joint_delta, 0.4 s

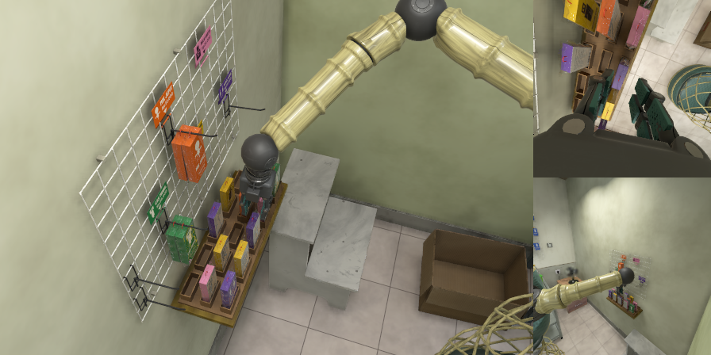R joints 106 40 52 89 99 62 -35, 837 -281 200, 6 -4 -100, -98 18 -7, 38. Torso joints 782. Base. Camera 740 496 1301, 5 -62 -78, -100 -8 0

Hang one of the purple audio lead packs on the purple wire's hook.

R476490515453548513475500
